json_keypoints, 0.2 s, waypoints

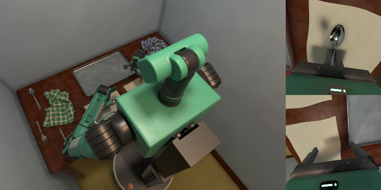R 500 -197 912, 0 0 -100, 100 0 0, 110. L 444 90 813, 0 -1 -100, -100 -1 0, 11. Base. Camera -109 282 1996, 36 -34 -87, -57 -82 9
{"right": {"points": [499.0, -197.6, 1031.7, 434.6, -196.8, 911.4, 564.6, -197.4, 912.0]}, "left": {"points": [443.4, 90.5, 933.5, 428.2, 89.7, 813.5, 458.8, 89.9, 813.5]}, "base": [0.0, 0.0, 0.000]}

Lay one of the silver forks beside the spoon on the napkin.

{"left": {"points": [443.4, 90.3, 934.7, 424.9, 89.5, 814.7, 461.9, 89.7, 814.7]}, "base": [0.1, -0.1, 0.000]}
